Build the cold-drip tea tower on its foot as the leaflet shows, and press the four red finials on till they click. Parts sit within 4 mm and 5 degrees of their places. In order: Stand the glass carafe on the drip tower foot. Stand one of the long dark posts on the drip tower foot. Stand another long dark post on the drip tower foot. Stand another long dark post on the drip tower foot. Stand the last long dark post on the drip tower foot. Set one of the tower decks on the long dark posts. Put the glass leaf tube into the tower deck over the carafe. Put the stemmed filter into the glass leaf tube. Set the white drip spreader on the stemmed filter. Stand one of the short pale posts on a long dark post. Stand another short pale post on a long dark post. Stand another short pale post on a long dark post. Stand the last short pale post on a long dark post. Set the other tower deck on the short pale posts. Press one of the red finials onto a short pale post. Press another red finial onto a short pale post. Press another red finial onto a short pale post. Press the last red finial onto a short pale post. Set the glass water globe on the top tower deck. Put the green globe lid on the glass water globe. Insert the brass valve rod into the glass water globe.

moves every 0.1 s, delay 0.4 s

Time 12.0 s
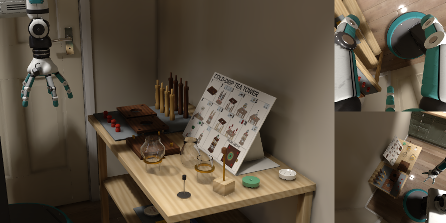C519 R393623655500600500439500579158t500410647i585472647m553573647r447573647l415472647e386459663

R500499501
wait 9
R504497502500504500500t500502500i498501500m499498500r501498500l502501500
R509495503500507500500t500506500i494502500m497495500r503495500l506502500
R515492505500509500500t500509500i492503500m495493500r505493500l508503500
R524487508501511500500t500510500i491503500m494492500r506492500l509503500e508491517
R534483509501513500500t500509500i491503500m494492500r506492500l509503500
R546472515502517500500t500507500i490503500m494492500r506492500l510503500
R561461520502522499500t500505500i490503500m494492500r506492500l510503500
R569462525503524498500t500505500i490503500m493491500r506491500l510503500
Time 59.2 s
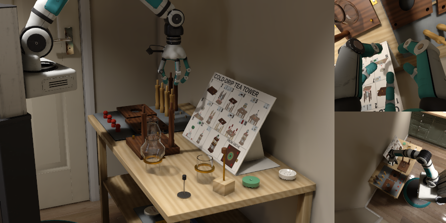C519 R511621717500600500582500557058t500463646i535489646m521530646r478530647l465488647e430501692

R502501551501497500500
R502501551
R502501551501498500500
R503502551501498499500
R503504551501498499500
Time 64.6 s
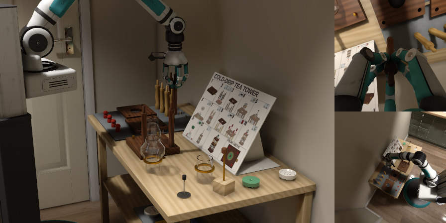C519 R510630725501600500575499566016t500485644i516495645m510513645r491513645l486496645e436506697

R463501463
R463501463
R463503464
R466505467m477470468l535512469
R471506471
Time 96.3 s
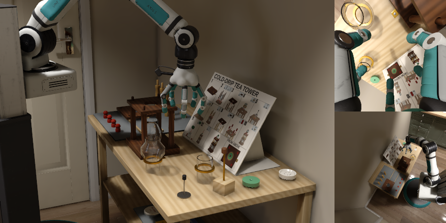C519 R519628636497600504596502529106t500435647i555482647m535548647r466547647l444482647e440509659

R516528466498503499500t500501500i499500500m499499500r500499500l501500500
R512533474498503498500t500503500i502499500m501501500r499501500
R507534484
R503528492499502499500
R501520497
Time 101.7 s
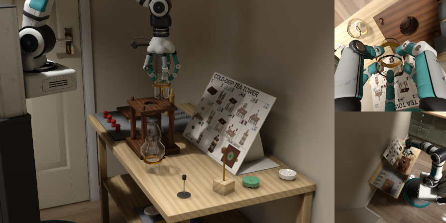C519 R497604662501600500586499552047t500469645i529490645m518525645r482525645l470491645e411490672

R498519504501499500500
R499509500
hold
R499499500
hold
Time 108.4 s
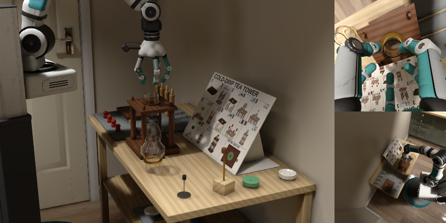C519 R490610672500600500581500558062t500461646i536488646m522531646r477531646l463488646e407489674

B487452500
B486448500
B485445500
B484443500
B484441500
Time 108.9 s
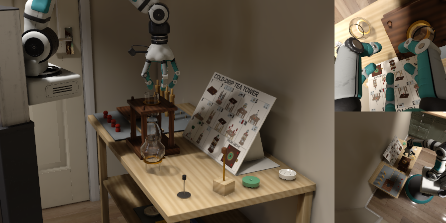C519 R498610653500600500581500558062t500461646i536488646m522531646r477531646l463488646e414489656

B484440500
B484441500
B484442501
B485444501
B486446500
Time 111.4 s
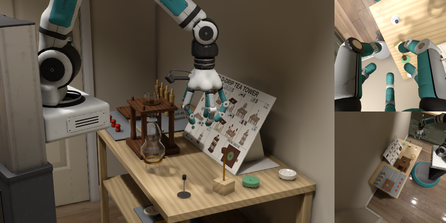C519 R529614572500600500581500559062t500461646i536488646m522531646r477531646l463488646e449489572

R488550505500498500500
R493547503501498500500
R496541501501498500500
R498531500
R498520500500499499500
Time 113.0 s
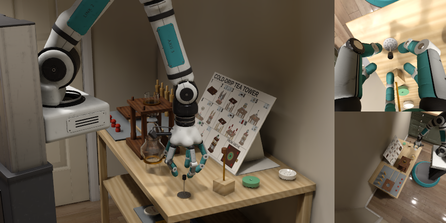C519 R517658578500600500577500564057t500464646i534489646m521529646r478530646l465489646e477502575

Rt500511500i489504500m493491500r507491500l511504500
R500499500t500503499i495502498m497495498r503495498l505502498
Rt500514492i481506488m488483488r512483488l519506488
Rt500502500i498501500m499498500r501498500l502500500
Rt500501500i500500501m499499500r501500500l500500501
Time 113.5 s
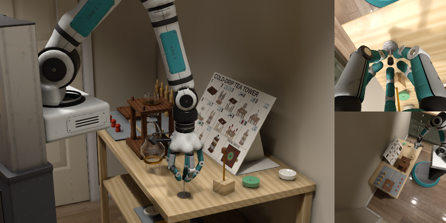C519 R517663578500600500577500564025t500480647i520493647m512516647r488517647l480493647e481505576

Rt500512492i484505489m490486488r510486489l516505489
Rt500523483i470510474m481474473r519474474l530510474
Rt500524482i469510472m480473471r519473472l531510472
R499492500t500525480i468510470m480472469r520472469l532511470
R499483502500499500500t500525480i467510469m480471468r521472468l533511469
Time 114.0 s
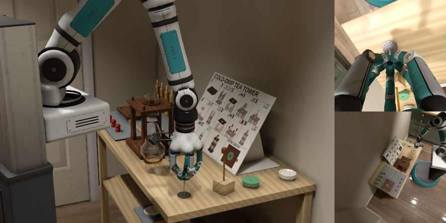C519 R517663578500600500577500564011t500486646i513496646m508510646r492511646l487496646e481505576

R496474509500498500500
R494468517500496500500m479471467
R491466526500494500500
R489466534500493501500
R488469538500491501500
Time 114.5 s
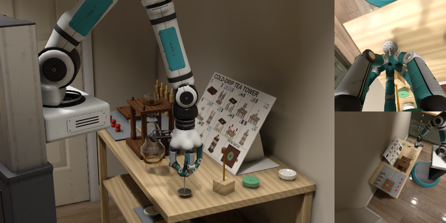C519 R517659579500600500577500564006t500489644i510497643m506509644r493509644l489496643e478503576

R488471540500489500500
R487472542500488500500
R487473542501487501500
R488474542501486501500
R488474542501486501500
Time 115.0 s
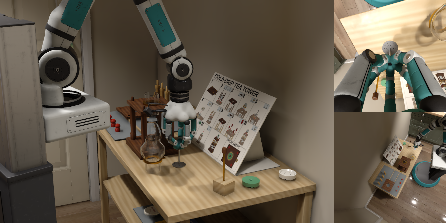C519 R513642594500600499568500573006t500489644i510497643m506509644r494509644l489496643e460493581

R487473543501486501500
R488473543501485500500
R488473542501485500500
R488474542500485501500
R488474542500485501500
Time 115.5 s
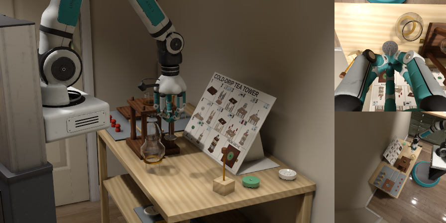C519 R506627617500600499548501588006t500489644i510497643m506509644r494509644l489496643e447489584

R488474542501486501500
R488473542501487500500
R487473542501488500500
R487476542501489501500
R487480542500490501500m480470467l533512469
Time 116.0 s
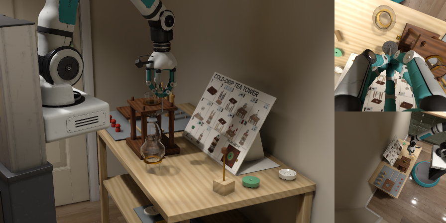C519 R499613641500600499522501598006t500489644i510497643m506509644r494509644l489496643e440488586

R489492539500492500500
R491503533501494500500
R494511520501495501500
R497514507
R499509500501499500500
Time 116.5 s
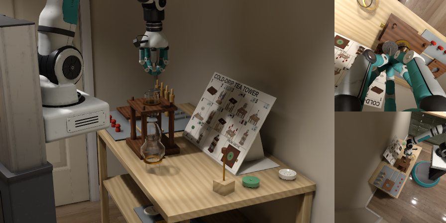C519 R492600665500600499500501600006t500489644i510497643m506509644r494509644l489497643e440489592

hold
hold
hold
hold
hold
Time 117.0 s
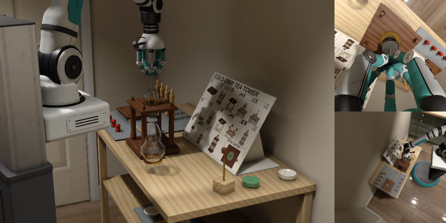C519 R489604675500600499492501600006t500489644i510497643m506508644r494509644l489497643e443492600

R500499498
hold
R500499498
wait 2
R500501499
R500504499
R500507499
R500509498
R500513498
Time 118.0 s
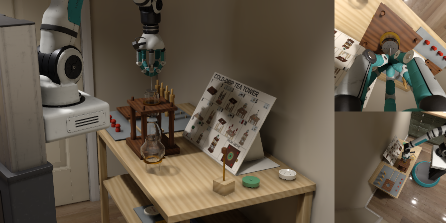C519 R489604675500600499492501600006t500489644i510497643m506508644r494509644l489497643e443491599

R500516499
R500520499
R499522499
R500519499
R500516499
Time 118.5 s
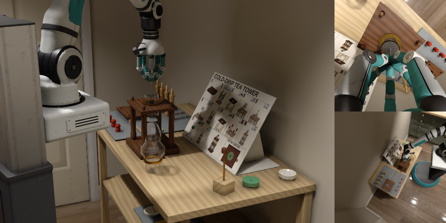C519 R489610675500600499492501600006t500489644i510497643m506508644r494509644l489497643e444492602

R500511498
R499507498
hold
R500500499
hold
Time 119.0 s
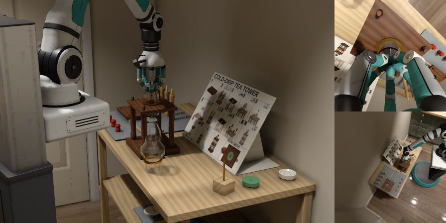C519 R489621675500600499492501600006t500489644i510497643m506508644r494509644l489497643e447495607

hold
Rt500519486i473508478m484476477r517477477l526510478
Rt500507496i490503494m494491494r507491494l510504494
Rt500499500i500500501m500499500r500500501l501500500
Ri500500499m500500499r500500499l501500500
Rt500501499i499500499m499499499r501499499l501501499
Rr501499499
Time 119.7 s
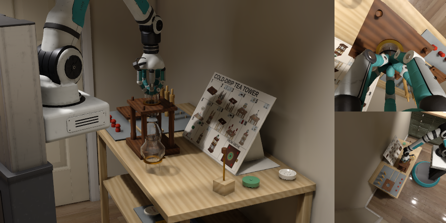C519 R489623675500600499492501600006t500489644i510497643m506509644r494509644l489497643e448496608

R500498499t500501499i499500499m499499499l501501499
R502493497t500497499i502499499m501502499r498502499l497499499
R504488494t500491500i509497500m506508500r494508500l491497500
R513487486t500485501i515495501m510514501r490513501l484495501
R524490476t500485502i516495502m510514502r490513502l484495502
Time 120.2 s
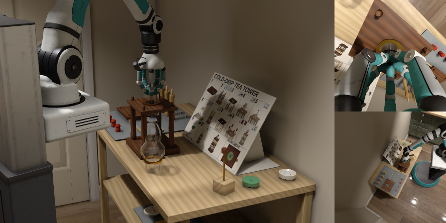C519 R489623675500600499492501600011t500486645i512496644m507510645r492511645l487496644e448496608

R532494469t500487502i514496502m509512502r492512502l486495502
R536496465t500489501i512496501m507510501r493510501l488496501
R538497464500499499500t500489501i511496501m507509501r493510501l489496501
R538498464t500489500i511496501m507509500r493510500l489496501
R538498463500500499500t500489500i511496500m507509500r493510500l489496500
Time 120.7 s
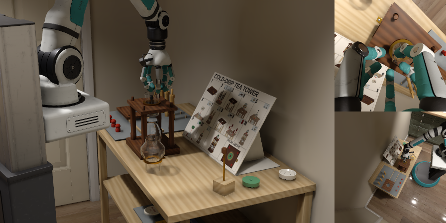C519 R497618668500600500492500600043t500470646i527491645m517524646r483523646l472491645e448494603

R538498463t500489500i512496500m507510500r493509500l489496500
R538498464500500499500t500489500i511497500m507509500r493509500l489497500
R538498464m505507500l493498500
R538498463501500499500i504499500
R538498463t500499500
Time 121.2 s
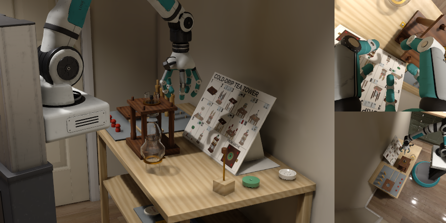C519 R518617649500600500491500600078t500453647i544485646m527537646r473538647l455485647e454494596

R539498464
R539499465500500499500
R541499468
R542498470500500499500
R545498474
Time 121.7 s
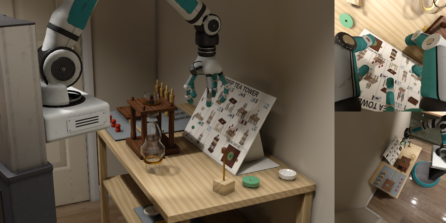C519 R539616629501600502491498600096t500444647i553483646m533545646r467545647l447483647e462495591

R547498478501500499500
R548498483501500498500
R549498487
R550500491
R551504493501499499500
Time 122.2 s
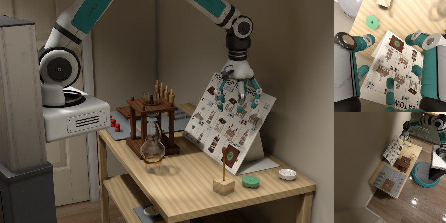C519 R563615613501600503491497600097t500444647i553483646m533545646r467545646l447483647e475502587

R547513496
R542523496
R533534497
R523543498501500498500
R512548499
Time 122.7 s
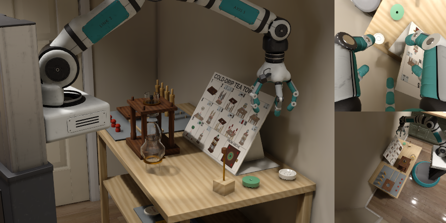C519 R591617608502600504490496599097t500444647i553483646m533545646r467545646l447483647e493518586

R504550500
R500551500
R499552500
R499548500501500498500
R498542500
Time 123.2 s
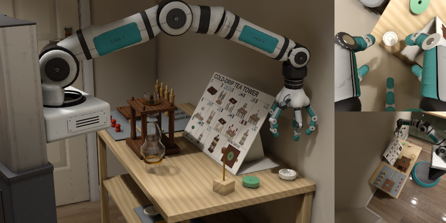C519 R605639606503600505490495599097t500444647i553483646m533545646r467545646l447483647e507542586

R498531500
R499522500
R499511500
hold
R499499500
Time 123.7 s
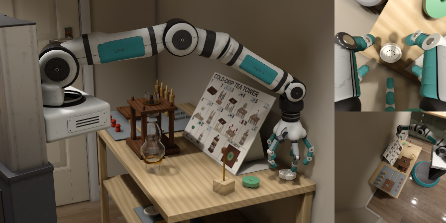C519 R605665607504600506490495599097t500444647i553483646m533545646r467545646l447483647e512557587

hold
hold
hold
hold
R498498501
hold
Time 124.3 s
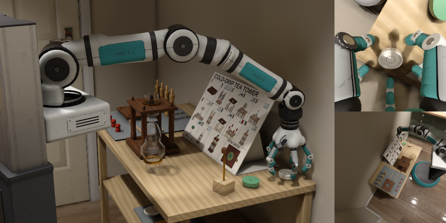C519 R605670607505600506490495599097t500444647i553483646m533545646r467545646l447483647e512561587

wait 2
R499503500
R498508500
R498511500500500501500
R499511500
R499511499
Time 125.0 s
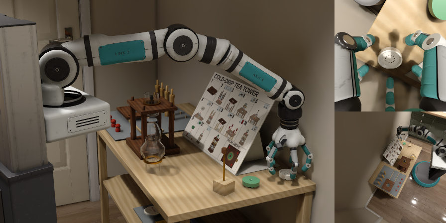C519 R605670607505600506490495599097t500444647i553483646m533545646r467545646l447483647e512561587

R499507499
R499503500
hold
hold
hold
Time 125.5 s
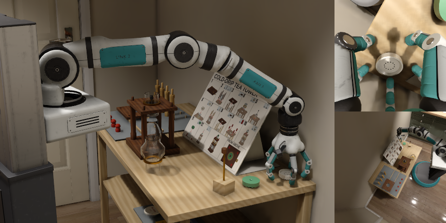C519 R605676607504600506490495599097t500444647i553483646m533545646r467545646l447483647e513566587

Rt500504500i497501500m498497500r502497500l503501500
Rt500507500i493502500m496494500r504494500l507502500
Rt500510500i490503500m494492500r506492500l510503500
Rt500511500i489503500m493491500r507491500l511504500
Rt500511500i489504500m493491500r507491500l511504500
Rt500511500i489504500m493491500r507490500l511504500
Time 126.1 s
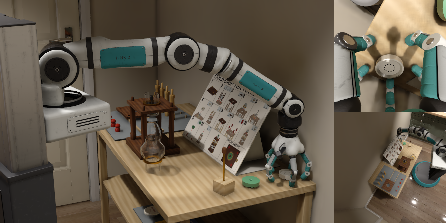C519 R605677607504600506490494599093t500446647i552483646m532544647r468544647l448483647e513567588

Rt500504499i495502499m497496499r503496499l505501499
Rt500515495i481506493m488483493r512483493l519506493
Rt500524489i468510483m480473483r520473483l532510483
Rt500531483i460513474m475466474r525466474l541513473
Rt500529484i462512476m477468476r523468476l538513476
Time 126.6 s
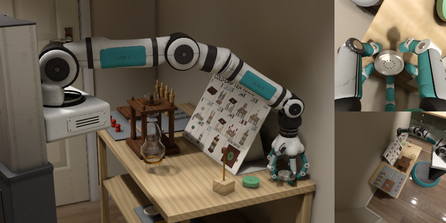C519 R605677607504600506490494599061t500463647i536488647m523531647r477531647l464488647e513567588

Rt500527486i465512478m478470479r522470479l536512478
Rt500525487i466511480m479472480r521471480l534511480
Rt500524488i468510481m480473482r520472482l533511481
Ri468510482l532510482
R498494500t500523489i469510482m481474483r519473483
R498486500i469510483l531510483
R499475500r519474483
R499464499
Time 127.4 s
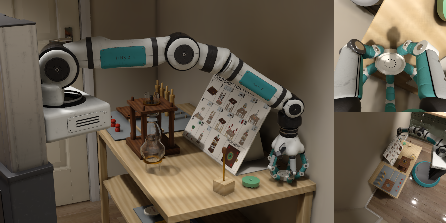C519 R605677607504600506490494599051t500467645i532490645m520527645r480527645l468490645e513567588

R499454499
R498449500499500500500
R495447501
R490446501
R482449501t500522489i470510483m481475484r518474484
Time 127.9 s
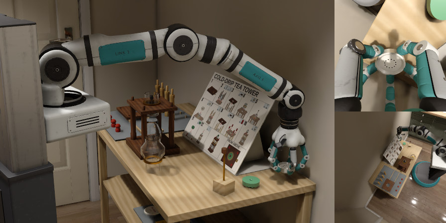C519 R605667607504600506490494599051t500467645i532490645m520527645r480527645l468490645e512559587

R472455502
R461464503
R453474503
R449483504
R448489506500501501500
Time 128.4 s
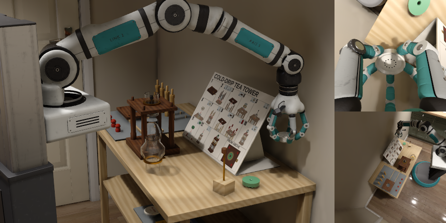C519 R601639607504600505490495599051t500467645i532490645m520527645r480527645l468490645e505537587

R448491510
R448492514
R450492519
R452491523499500501500
R454491527
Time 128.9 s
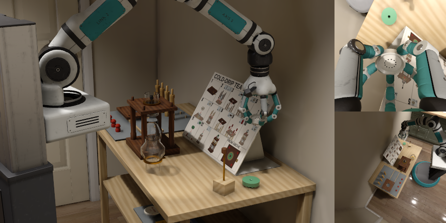C519 R576626610505600505491495599051t500467645i532490645m520527645r480527645l468490645e487512586

R457491531
R459492533
R460492534
R460491535
R460491535
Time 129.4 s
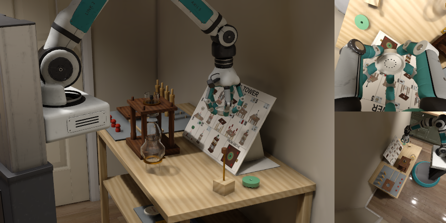C519 R549622621504600504491496600051t500467645i532490645m520527645r480527645l468490645e470499589

R461492535500501501500
R461492535
R461491535
R460491534
R461492534
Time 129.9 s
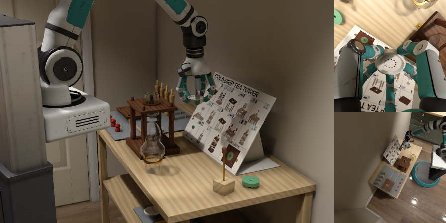C519 R527618640504600504491497600051t500467645i532490645m520527645r480527645l468490645e457493593

R461494535
R463497533
R466502529
R474508522
R485512513
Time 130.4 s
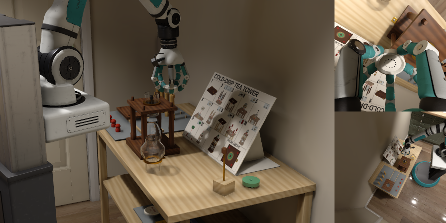C519 R505614660504600503492497600051t500467645i532490645m520527645r480527645l468490645e447492596

R493510505
R498504500
R500500499
hold
hold
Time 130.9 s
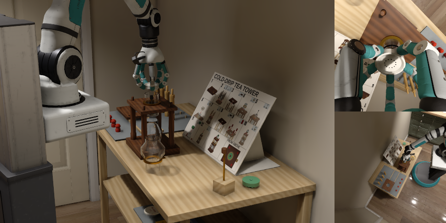C519 R489617675504600503492497600051t500467645i532490645m520527645r480527645l468490645e444493603

hold
hold
R500499498
R501499497
hold
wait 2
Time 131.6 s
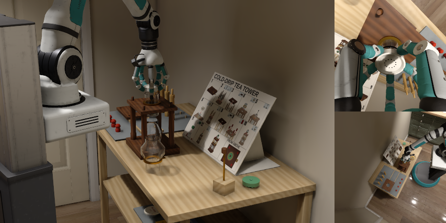C519 R489618675503600504492497600051t500467645i532490645m520527645r480527645l468490645e445493604

R499500499t500523489i469510483m482474484r519474484
R499502499
R499504499
R500504499
R500503499
R500503499
R499503498
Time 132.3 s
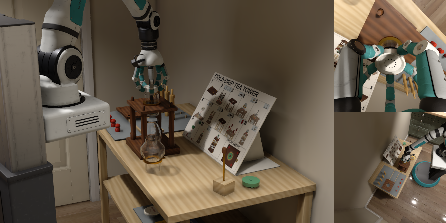C519 R489619675503600504492497600051t500467645i532490645m520527645r480528645l468490645e445493604

R499503498t500522489i470509483r518475484l530510483
R500502499
R500501499
hold
Ri469510483r519474484l531510483
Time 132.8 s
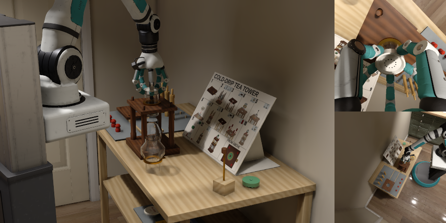C519 R489621675503600504492497600051t500467645i532490645m520527645r480528645l468490645e446494605

hold
Rt500513495i482506492m489485493r511485493l518506492
Rt500501500i498501500m499498500r501498500l502501500
Rt500499500i501500500m500501500r499500500l499500500
hold
Rt500500499m500500499r500500499
Rt500500499i500500499r500501500l500500499
Rt500496500i504499500m502503500r498503500l497499500
R500497499t500497500i503499500m502502500r499502500
R500489499
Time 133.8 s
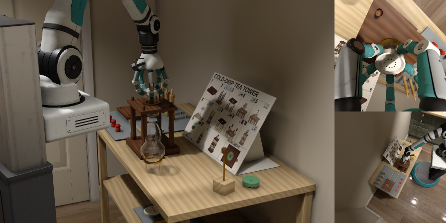C519 R489622675503600504492497600056t500465645i534489645m521529645r479529645l466489645e446494605

R501479498t500499501i501499501m501501501r499501501l498499501
R505468498500499500500t500499501i502499501m501501501r499501501
R512460498500498500500t500498501m501502501r499501501l498499501
R525460498499497500500r499501501
R537468497499496501500i501500501m500501501
R548483497499496501500
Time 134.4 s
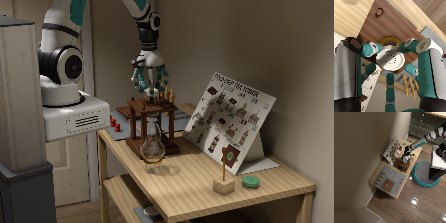C519 R489618675503600504492497600062t500461645i537488645m523531645r477531645l463488645e445493603

R552499497499496500500
R550514497500496500500
R543525497500496500500
R530534498500497500500
R517536498500498499500
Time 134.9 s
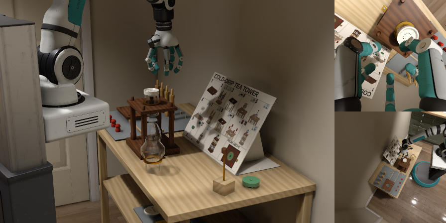C519 R505601674502600503486498599066t500460646i539487647m524533646r476533647l462487646e448493600

R507529498500498499500
R502518498
R500508498
hold
R500499499
